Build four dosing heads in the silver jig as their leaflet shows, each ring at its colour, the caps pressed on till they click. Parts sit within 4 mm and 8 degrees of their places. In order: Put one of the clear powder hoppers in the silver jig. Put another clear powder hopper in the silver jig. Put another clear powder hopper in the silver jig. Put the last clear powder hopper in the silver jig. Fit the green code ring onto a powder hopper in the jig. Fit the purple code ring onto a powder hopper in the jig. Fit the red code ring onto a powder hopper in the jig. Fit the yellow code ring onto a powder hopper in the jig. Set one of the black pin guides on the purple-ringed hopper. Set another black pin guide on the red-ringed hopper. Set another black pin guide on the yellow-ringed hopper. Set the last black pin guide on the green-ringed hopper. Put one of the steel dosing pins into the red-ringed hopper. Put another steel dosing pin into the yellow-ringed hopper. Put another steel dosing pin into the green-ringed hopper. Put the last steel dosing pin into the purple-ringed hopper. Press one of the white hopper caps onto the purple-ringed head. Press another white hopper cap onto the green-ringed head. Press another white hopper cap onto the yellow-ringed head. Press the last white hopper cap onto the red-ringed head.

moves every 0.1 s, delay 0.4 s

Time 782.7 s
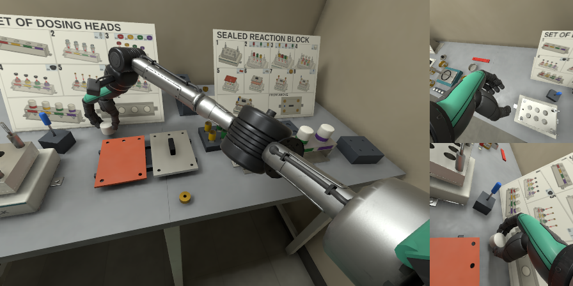C542 R427586357500600500402500521030t515523624i524568625m507568626r490541557l478541552e520550309 L356513300535593512581477446044t515483624i521424625m504424625r488424622l472422610e384510215 E474530

R556485490499509499500
R557487490499509500500
R558489490499509500500
R558490490499509499500
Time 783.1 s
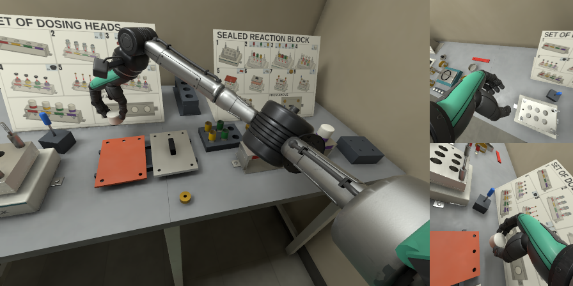C542 R437576356499600501403499526030t515523624i523568626m507568626r490542556l478542551e530549313 L356513300535593512581477446044t515483624i521424625m504424625r488424622l472422610e384510215 E474530

R558491490499508499500
R558491490499508499500e554496488
R559491490499508500500
R559491490499509500500
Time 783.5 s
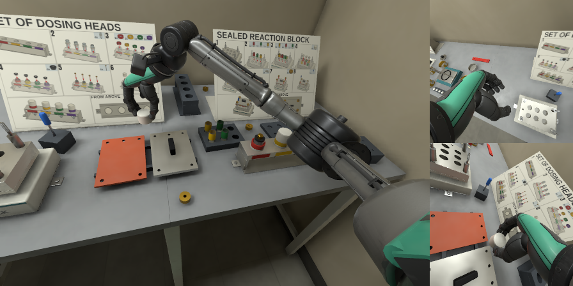C542 R460571352499600501408499538030t515523624i523568626m507568626r490542556l478542551e554552315 L356513300535593512581477446044t515483624i521424625m504424625r488424622l472422610e384510215 E474530

R558492490499509499500
R558492490499509499500
R558492490499509499500
R558492490499508500500
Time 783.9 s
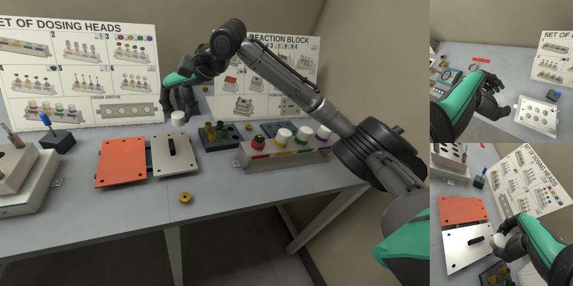C542 R483568348499600501413499548030t515523624i523568626m507568626r490542556l478542551e576552311 L355514300535593512581477446044t515483624i521424625m504424625r488424622l472422610e384510215 E474530

R558493489499508500500
R557494490500509500500
R552496491500509499500
R543498492499508499500e524461453
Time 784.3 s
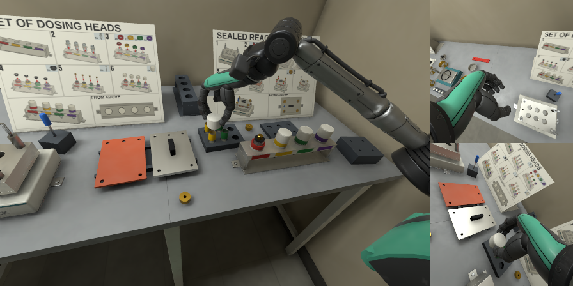C542 R506565344500600501419499559030t515523624i523568626m507568626r490542556l478542551e596547300 L355514300535593512581477446044t515483624i521424625m504424625r488424622l472422610e384510215 E474530

R531501495499507500500e513475466
R519504497499505500500e507487479
R509504499500503500500
hold
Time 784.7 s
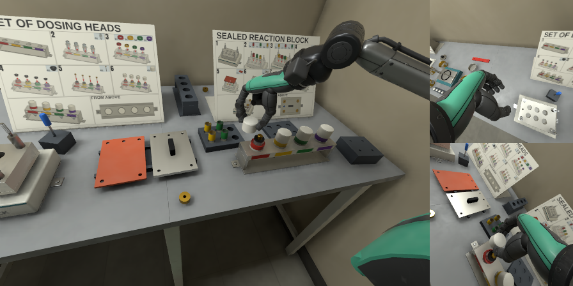C542 R528563341500600501427499568030t515523624i523568626m507568626r490542556l478542551e614531280 L355514300535593512581477446044t515483624i521424625m504424625r488424622l472422610e384510216 E474530

R501500500
hold
hold
R499500500t502526492i499487496m499487495r500501501l501499501
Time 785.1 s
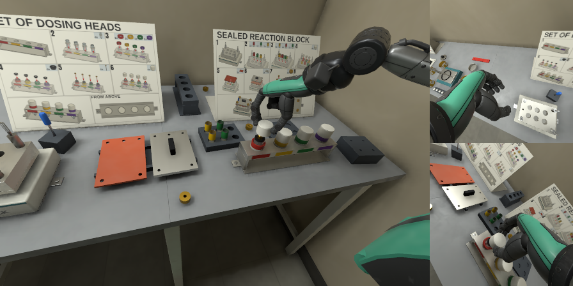C542 R535564339500600501431499573030t515523624i523568626m507568626r490542556l478542551e618523270 L356513300535593512581477446044t515483624i521424625m504424625r488424622l472422610e384510215 E474530

R498501500t504540484i498480493m499480491
R498503500t505543481i497478492m499478490
R498505500t505543480r500500499
R499506500i497478492l500500499
R500506500
